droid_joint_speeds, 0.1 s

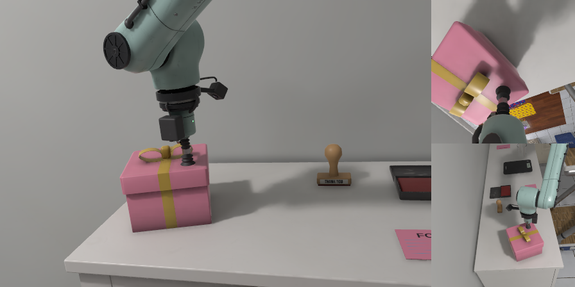R joints -66 71 2 52 -3 57 82, 610 588 96, 0 0 -100, -23 -97 0, 0. Camera 8 353 320, 92 28 -28, 26 -96 -10

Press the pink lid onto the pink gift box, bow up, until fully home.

[0.00, 0.00, 0.00, 0.00, 0.00, 0.00, 0.00, 0.00]
